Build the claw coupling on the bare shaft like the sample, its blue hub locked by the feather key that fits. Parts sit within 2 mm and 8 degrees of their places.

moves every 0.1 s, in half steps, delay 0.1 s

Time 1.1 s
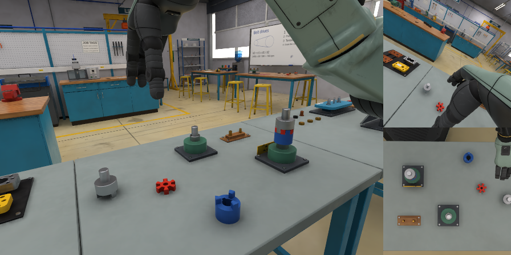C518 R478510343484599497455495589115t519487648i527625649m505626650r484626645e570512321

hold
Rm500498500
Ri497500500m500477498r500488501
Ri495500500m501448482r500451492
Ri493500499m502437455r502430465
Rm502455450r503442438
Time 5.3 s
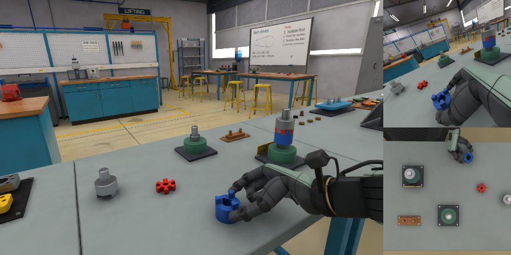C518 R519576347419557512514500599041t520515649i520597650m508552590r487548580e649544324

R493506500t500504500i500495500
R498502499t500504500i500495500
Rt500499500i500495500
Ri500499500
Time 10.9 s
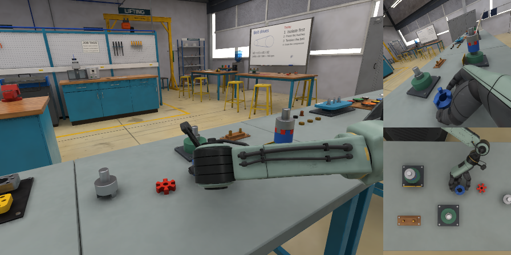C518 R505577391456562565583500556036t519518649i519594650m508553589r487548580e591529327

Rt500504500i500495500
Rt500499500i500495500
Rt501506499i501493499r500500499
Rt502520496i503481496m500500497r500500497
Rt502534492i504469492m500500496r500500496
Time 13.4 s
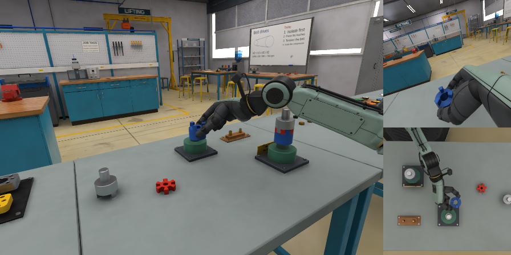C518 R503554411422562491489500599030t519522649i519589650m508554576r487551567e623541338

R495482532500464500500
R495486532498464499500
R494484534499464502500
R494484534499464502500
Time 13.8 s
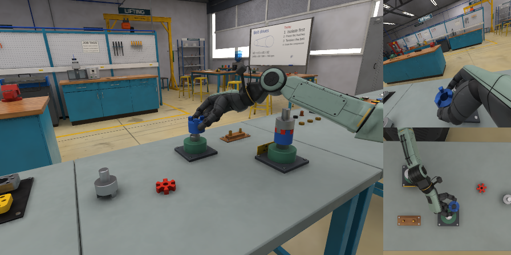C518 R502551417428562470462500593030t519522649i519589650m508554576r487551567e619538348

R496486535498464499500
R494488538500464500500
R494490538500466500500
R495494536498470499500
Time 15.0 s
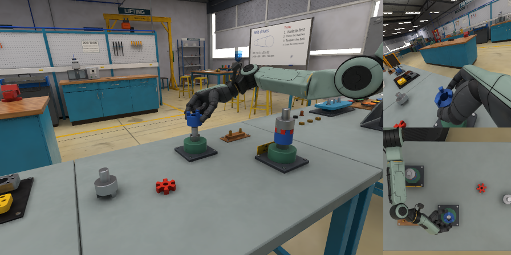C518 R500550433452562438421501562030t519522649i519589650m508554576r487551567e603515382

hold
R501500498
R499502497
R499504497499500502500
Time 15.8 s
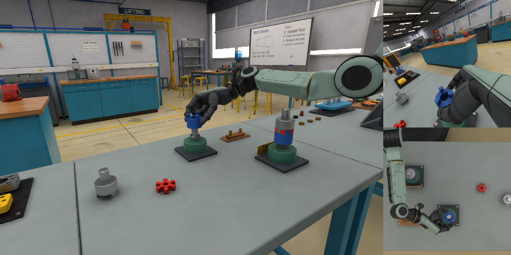C518 R500552432451561437421500561030t519522649i519589650m508554576r487551567e603515382

R500510500
R500508500
R501510498
R502510501
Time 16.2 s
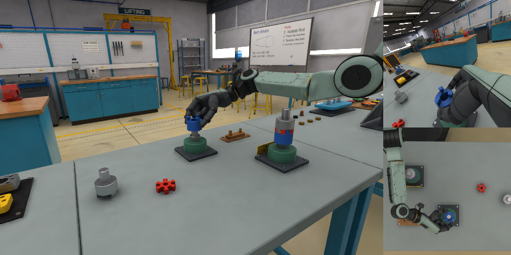C518 R500555432451561437421500561030t519522649i519589650m508554576r487551567e603515382

R502510501
R500508500
R500510500
R500510500
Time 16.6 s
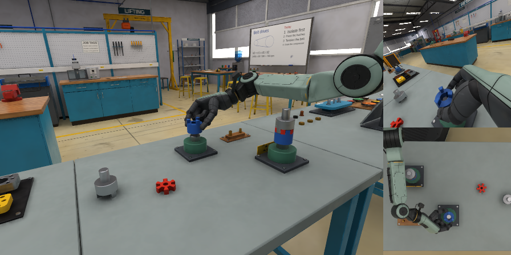C518 R500557432451561437421500562030t519522649i519589650m508554576r487551567e603514383

R500510500
R501510498
R501508498
R502508501
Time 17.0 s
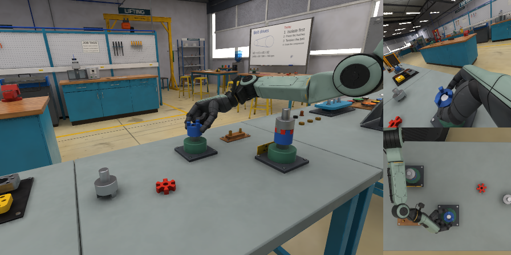C518 R500560432452561437421500561030t519522649i519589650m508554576r487551567e603514383

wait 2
R500502500
hold
Rt502528494i504473494r500501500
Rt501510499i501491499r500501500
R500500500t500499500i500501500r500499500
Rr500499500
hold
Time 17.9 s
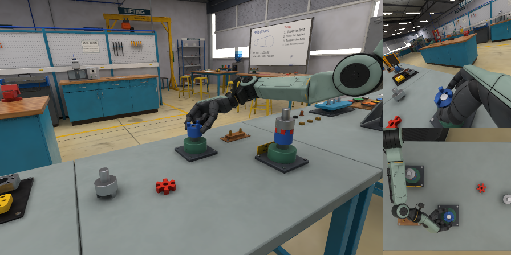C518 R500560433451561437421500562033t520520649i519590650m508554576r487551567e603514383

Rt500499500i500500499
Rt500498500i500502500
Rt500494500i500507500m500499504r500499504
Rt500493500i500510501m500498508r500499506
Rt500496500i500505500m500498509r500498509
Rm500500508r500499507
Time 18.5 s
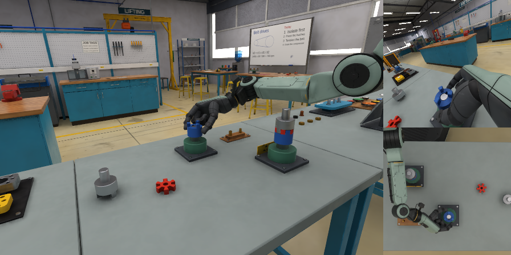C518 R500561432451561437421500562042t519514649i519598650m508552580r487550571e603514383

R500494500m500501505r500499505
R505480503m500501503r500500503
R517468510m500500502
R542474527500506500500
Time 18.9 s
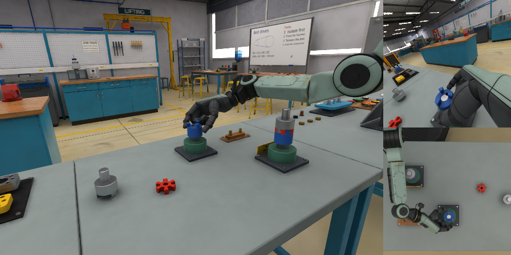C518 R501558433451561438421500562043t520513649i519599650m508552588r487548579e603514383

R564490541498512499500t500502500i500498500
R579506550498516499500t500506500i500494500
R585518553498520499500t500509500i500491500
R586524552498522499500t500511500i500490500
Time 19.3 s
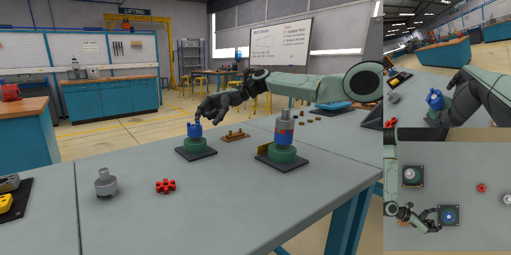C518 R513556441447561442427501568040t520515649i519596650m508552589r487548579e611519382

R585524553498522499500t500511500i501489500
R585524553498524499500t500510500i501489500
R585524553499524497500t500508500i500496500
R585522553499524497500t500503500i500496500
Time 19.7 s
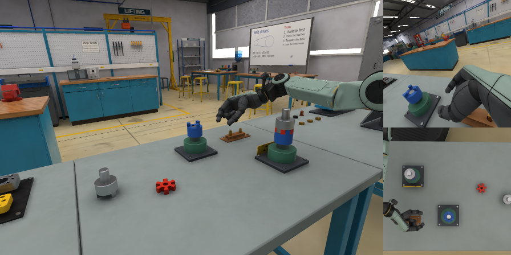C518 R532561454437561451440502580020t519528649i520583650m508552589r487548579e622524380

R583522552498524499500t500499500i500499500
R577522547498520499500t500507498i501490498m500500499r500500499
R567520541499516497500t500502500i500499500m500501500r500500501
R555516536499512497500t501506499i501495499m500500499r500500499
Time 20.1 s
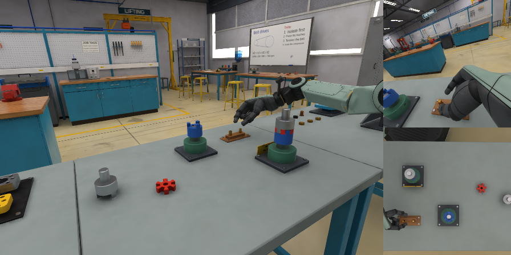C518 R551566466430561462455504589014t519532648i521578650m508552589r487548579e629527379

R544512528500510500500t501513497i502489497m500500497r500500497
R532510521500506500500t500498501i500502501m500500501r500500501
R520506514501504498500r500500502
R509502508i498509502
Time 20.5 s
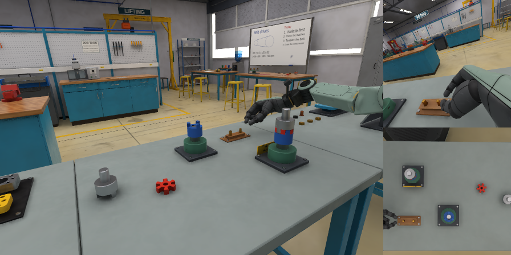C518 R561569472428561467462505592000t520542647i522570648m508552587r487548578e633526380

Rt500497500
hold
hold
R483508493t500504500i500498500
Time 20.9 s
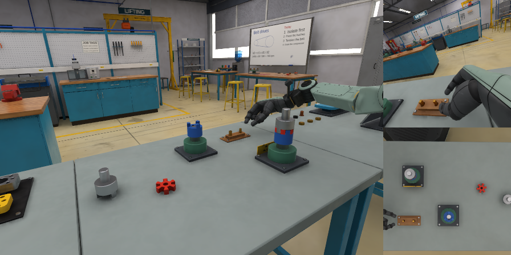C518 R562569473428562468463504593013t520534649i520579650m508553590r487548580e634526381

R467518485t500502500i500499500
R459524483t500506499i501495499m500500498r500500499
R461522484t500502500i501497500m499500500r499500500
R470518487t500503500i501496500r499500500
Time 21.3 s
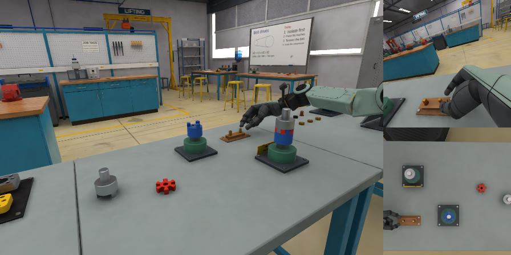C518 R555573470428562468463504593007t520538648i521576650m508553589r487548579e631526380

R482512492t500502501i500497501m500500501r500500501
R490504497500502500500t500503500i500496500r501500500
Rt500504500i500495500
Rt499505500i500494500
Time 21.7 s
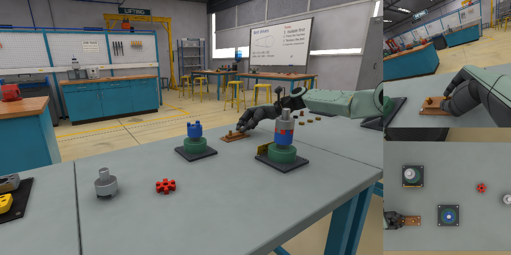C518 R551575469428562469463505593002t520541649i521571650m508553590r487548580e629527379

R500500500
Rt500505500i501494500
Rt501504498i501496498
R500496500t501508497i502491496m500500497r500500497
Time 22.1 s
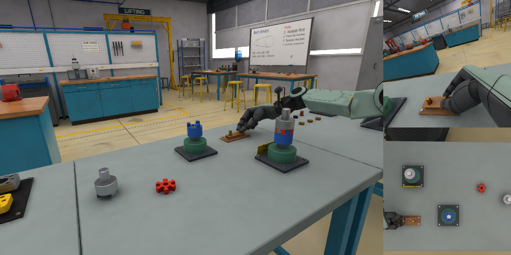C518 R551575469428562469464505593000t519544649i522567651m508553590r487548580e629527378

R500480500t501513495i502487494m500499496r500500496
R497462498i502488496
R478448485m500500496r500500497
R455442470t502512496m500500496r500500497
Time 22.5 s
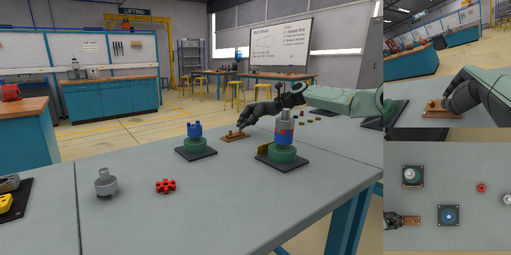C518 R550570469428562469464505593000t519545648i522567650m508552586r487548576e629528377

R437446457m500500496r500500497
R428452452m500500496r500500497
R423454449m500500496r500501497
R424458447
